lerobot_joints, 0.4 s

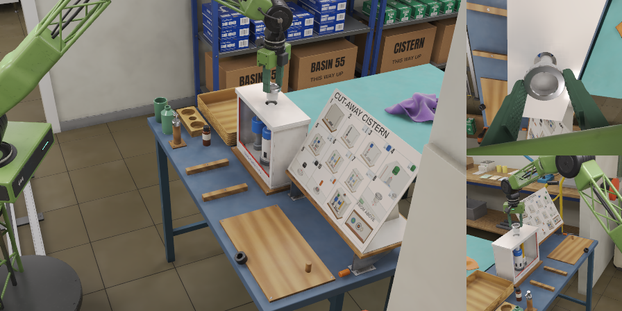R joints -14 41 78 0 61 -128, 944 225 1092, 0 -1 -100, 61 79 -1, 52. Torso joints 648. Base. Camera 961 -1389 1908, -7 83 -56, 100 9 0
{"j1.pos": -14.4, "j2.pos": 41.1, "j3.pos": 78.1, "j4.pos": -0.4, "j5.pos": 60.9, "j6.pos": -127.9, "grip.pos": 50, "t1.pos": 648.3, "forward.pos": 0.0, "left.pos": 0.0, "turn_left.pos": 0.0}

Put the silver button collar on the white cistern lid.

{"j1.pos": -14.7, "j2.pos": 41.5, "j3.pos": 78.5, "j4.pos": -0.2, "j5.pos": 60.0, "j6.pos": -127.9, "grip.pos": 40, "t1.pos": 648.3, "forward.pos": -0.1, "left.pos": 0.1, "turn_left.pos": 0.0}
